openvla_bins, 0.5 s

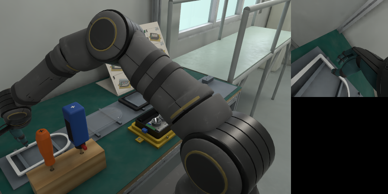R -387 138 671, 7 82 57, -73 -35 59, 23, tips 13 22 105, 20 57 105, 5 57 106. Base. Camera 507, 1 -86 -51

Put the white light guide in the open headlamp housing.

129 139 136 128 128 128 71 128 128 128 128 128 128 128 128 128 128 128 128
